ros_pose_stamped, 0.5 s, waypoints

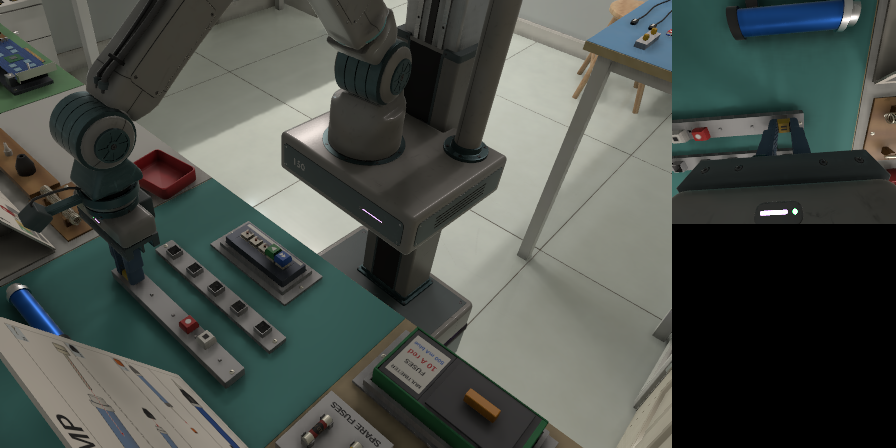R 591 55 29, 0 0 -100, 5 -100 0, 17. Camera 783 598 610, -55 -49 -67, -71 70 7
pose: {position: {x: 0.5914, y: 0.0548, z: 0.0287}, orientation: {x: 1.000, y: 0.027, z: 0.001, w: 0.001}}
gripper: {position: 0.0171}

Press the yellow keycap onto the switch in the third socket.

pose: {position: {x: 0.5807, y: 0.0597, z: 0.0512}, orientation: {x: 1.000, y: -0.023, z: 0.002, w: 0.001}}
gripper: {position: 0.0074}
